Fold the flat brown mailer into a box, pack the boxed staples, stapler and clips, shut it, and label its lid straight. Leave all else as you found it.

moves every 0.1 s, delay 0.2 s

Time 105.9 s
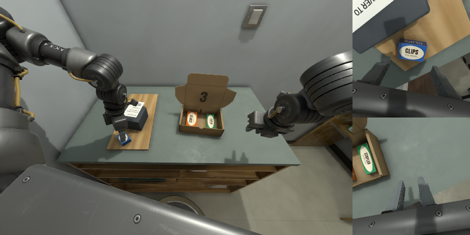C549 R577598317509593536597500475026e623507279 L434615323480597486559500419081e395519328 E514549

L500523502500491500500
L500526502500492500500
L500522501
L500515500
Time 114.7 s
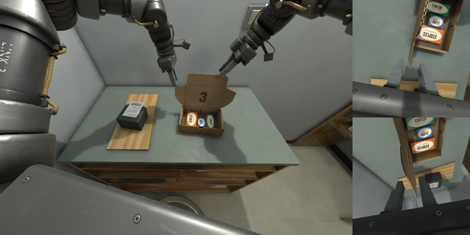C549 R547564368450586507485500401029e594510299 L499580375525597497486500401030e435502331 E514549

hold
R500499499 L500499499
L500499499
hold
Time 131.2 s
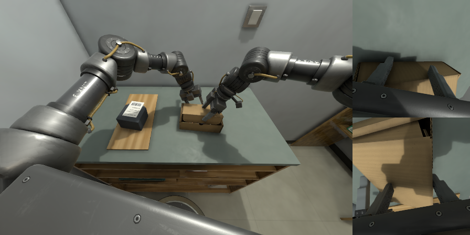C549 R535610351461592509488504401074e605533303 L531623378542591495590458489070e454539343 E514549

R500505498
hold
hold
R500503495495500500509
R500503491494500500521
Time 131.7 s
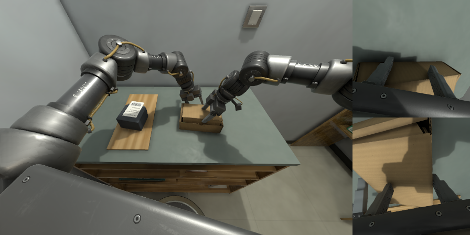C549 R534612350461592510488506401075e607534302 L531624378542591495590458489070e454539343 E514549

R499505489
R499507490496500500500 L500500500
R500507495
R500508497
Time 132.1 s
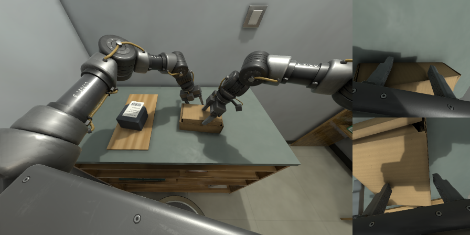C549 R534612347461592506488502401090e607534302 L531624378542591495590458489070e454539343 E514549

R500508498
R500508498
R500507498
R500506498
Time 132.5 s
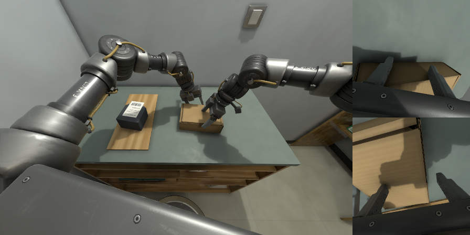C549 R534614346461592506488501401096e607536302 L531624378542591495590458490070e454539343 E514549

hold
R500504498
hold
hold
R500503498 L500499500
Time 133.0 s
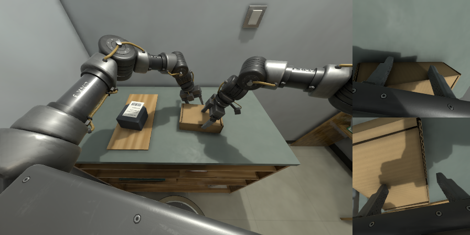C549 R534616346461592506488502401096e607537303 L531624378542591495590458490070e454539343 E514549

R500498498e498496501 L500494500e501492500
R500492498e498489501 L500488500e501486500
R500483499e499481501 L500481500e501480500
R500476499e499476500 L500476499e500477500
R500471499e500473499 L500471500e500473499
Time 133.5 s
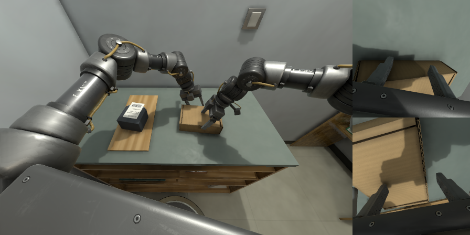C549 R534617346461592505488500401096e606537302 L531624378542591495590458490070e454539343 E514549

R500474499e500477499 L499474500e500476499
R500480500e500482500 L499481500e500482500
R500482500e500482500 L500483499e500483500
R500483501e500482500 L500483500e500483500
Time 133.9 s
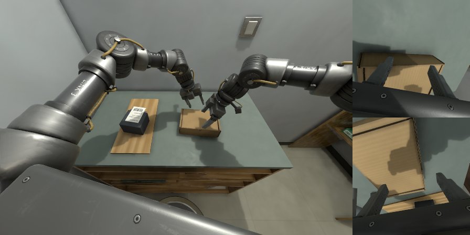C549 R534614346462592505488500401096e607536303 L531621378542591495590458489070e454538343 E514549

R500482500e500483500 L500482500e500482500
R500482499e500483500 L500483499e501483500
R500483500e500483500 L500483500e501483500
R500484500e500483500 L500483500e500483500
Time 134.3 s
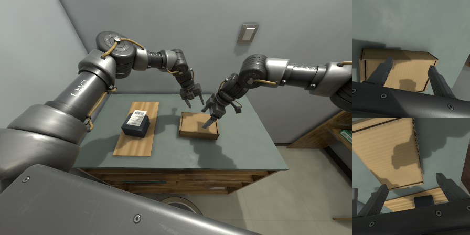C549 R534614346461592504488500401096e606536302 L531621378542591495590458490070e454538343 E514549

R500484500e500483500 L500483500e500484500
R500484500e500484500 L500485500e500485500
R500484500e500484500 L500485500e500484500
R499485499e500485500 L500485499e501485501
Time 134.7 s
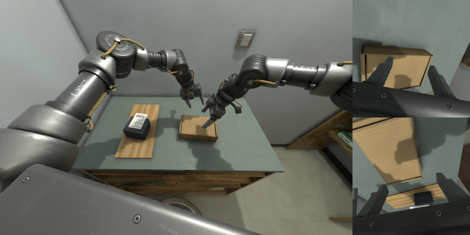C549 R534614346461592504488500401096e606535302 L531621378542591495590458490070e454537343 E514549

R500481500e500482500 L500481499e500481500
R500482500e500482500 L499482500e500482500
R500482500e500482500 L500481500e500482500
R500484499e500483500 L500484500e501484500
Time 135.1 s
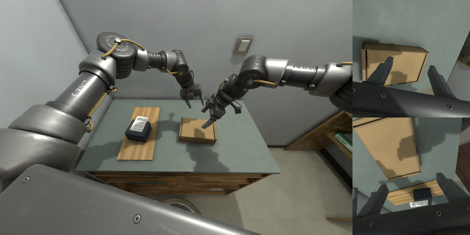C549 R534614346461592504488500401096e606537302 L531622378542591495590458490070e454538343 E514549

R500487500e500486501 L500487500e501486500
R500493500e500491501 Le501491501
L500498500
hold
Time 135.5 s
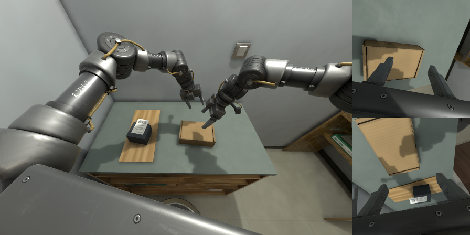C549 R534616346461592504488500401096e606537303 L531623378542591495590458490070e454539343 E514549

hold
hold
hold
B500500497
B500500484
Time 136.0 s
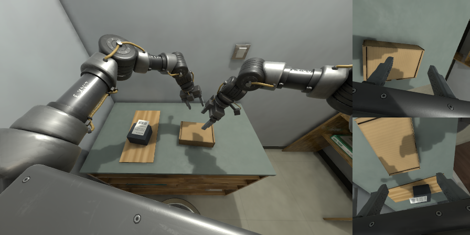C549 R534617346461592504488500401096e606537303 L531624378542591495590458490070e454539343 E514549

B500500467
R503500499 L503500499 B500500454
B500500455
B500500468
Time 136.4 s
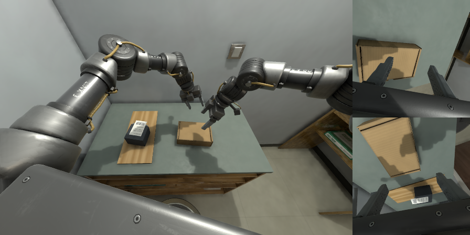C549 R534617346462592504488500401096e608537302 L531624378542590495590457490070e455539343 E514549

B500500487
R494499501 L494499501
hold
hold
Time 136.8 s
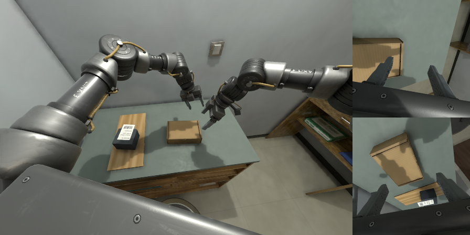C549 R534617346461592505488500401096e605537303 L530624378541591495590458489070e453539343 E514549

hold
hold
hold
hold
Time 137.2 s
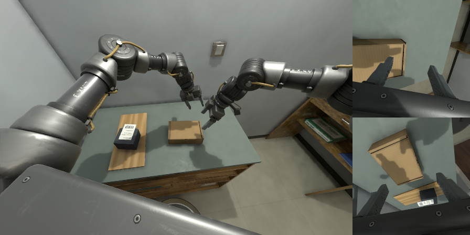C549 R534617346462592504488500401096e607537303 L531624378542591495590458490070e454539343 E514549

hold
R516510487500484491500 L473503497501510499497
R535519473501468483500 L450506493503519498500
R544523468503460478500 L435507490503524497500
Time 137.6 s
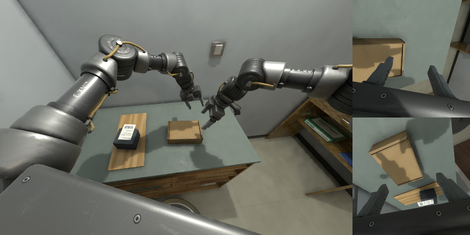C549 R534617346461592504488500401096e607537303 L531624378542591495590458490070e454539343 E514549

R542522469506460478500 L433507489502525497500
R542522470509460479500e495484498 L434508490502525497500e453500498
R544522472511459480500 L436508491502524497500e454507497
R544522473514459483500 L438508490501524497500e457509496
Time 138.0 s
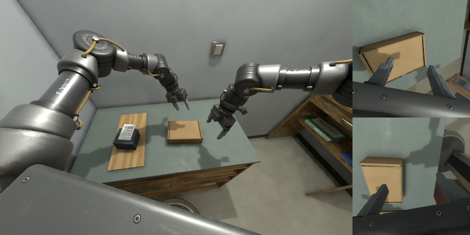C549 R552626333492600497544501410096e604530303 L505627374542589485579456458067e430537343 E514549

R542521475516460485500 L437508490501525496500e464507494
R540522475518461488500e535523486 L436509490501525496500e469507493
R534518477518463491500e548538478 L436507491501524497500e474506494
R522511485512476495500e538531481 L436507491501524497500e481507494
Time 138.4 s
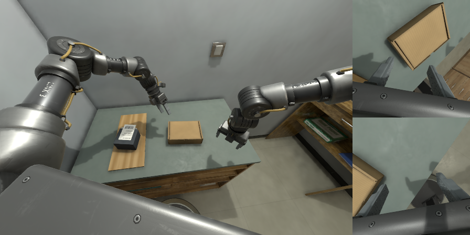C549 R568635324510598516583501444096e607529301 L481631371540588474560454435067e417540342 E514549

L436508491500525497500e486509497
R501500501 L434508491500525496500e491510497
L432509492499525496500e497508501
L432509491499525496500e505505501
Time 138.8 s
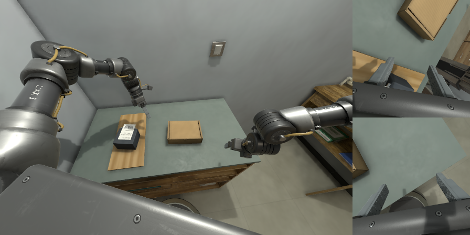C549 R577639317509593536597500476096e620539295 L451633366533586461528452417067e405543340 E514549

L439508491499523497500e510504503
R502500499501500500500 L462503494499515499500
L486501498
R500500500 L499500501
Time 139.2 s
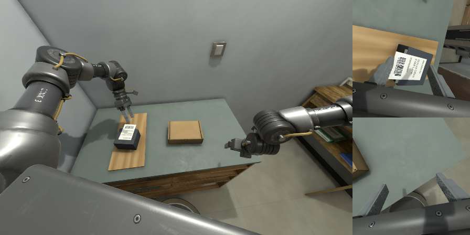C549 R577640317509593536597500476096e621540294 L428638363525584452500450413067e407545339 E514549

hold
hold
hold
hold
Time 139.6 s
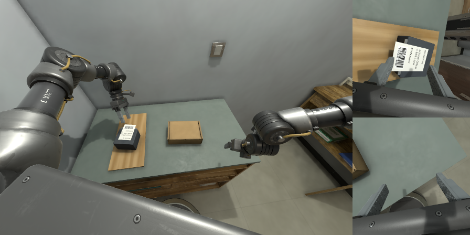C549 R577640317509593537597500476096e620540295 L424638362522584450496450414067e408546340 E514549

R501501500 L501500500
R501501501
hold
hold
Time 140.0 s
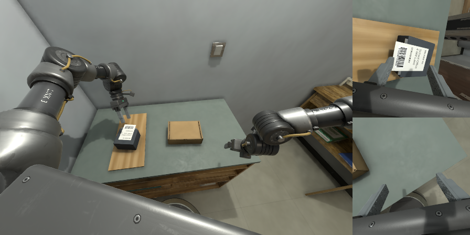C549 R577641318509593537597500476096e620540295 L424638362522584450496450414067e409546340 E514549

hold
L500506501
L500514501
L500525497
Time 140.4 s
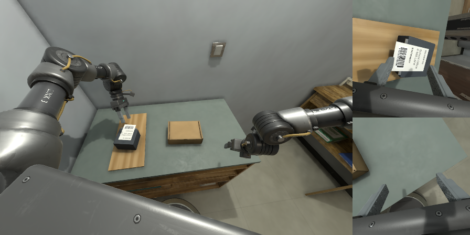C549 R577641318509593537597500476096e621540294 L424638362522584450496450414067e409546340 E514549

L500532493
L499531493
L499523495
L500510493
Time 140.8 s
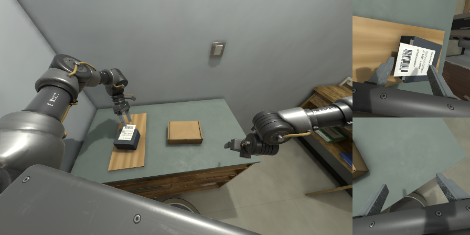C549 R577641318509593537597500476096e620540294 L424647361522584450496449414067e409553340 E514549

L500500490501500500493
L500493493
L500492497500500500483
L500493501
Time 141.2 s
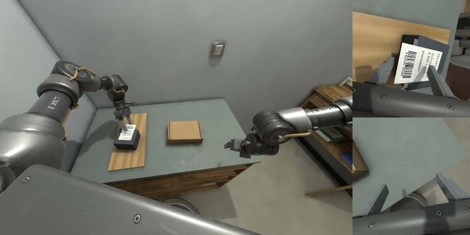C549 R577641318509593537597500476096e621540294 L424653358522584450496450413067e405555339 E514549

L500495501500500500486
L501495502
L500497500499500500479
R500499499 L500497502
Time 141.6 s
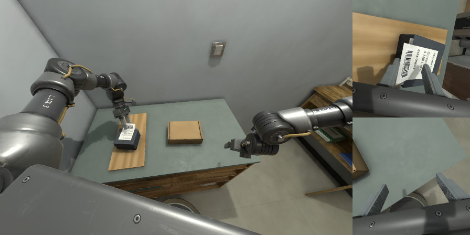C549 R577641318509593537597500476096e621540294 L424650358522584451496450413037e405553339 E514549

L500499503500500500478
L500502505
L501504506
hold
